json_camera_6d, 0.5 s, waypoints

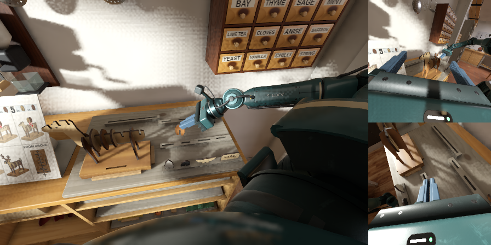R -2 9 591, -76 40 51, 12 -69 71, 5. L -490 69 305, 69 -57 45, 72 47 -50, 110. Base. Head -40 44. Camera 540, 0 -72 -69
{"right": {"position": [-0.002, 0.009, 0.591], "rotation": [-0.637, -0.605, -0.476, 0.122, -0.690, 0.713], "gripper": 0.005}, "left": {"position": [-0.490, 0.069, 0.305], "rotation": [-0.075, -0.671, -0.737, 0.724, 0.472, -0.503], "gripper": 0.110}, "base": [0.000, 0.000, 0.000], "head": [-0.694, 0.761]}

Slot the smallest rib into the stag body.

{"right": {"position": [-0.096, -0.039, 0.519], "rotation": [-0.506, -0.831, -0.232, 0.628, -0.539, 0.561], "gripper": 0.000}, "left": {"position": [-0.490, 0.070, 0.306], "rotation": [-0.075, -0.672, -0.737, 0.724, 0.472, -0.503], "gripper": 0.110}, "base": [0.000, 0.000, 0.000], "head": [-0.693, 0.761]}
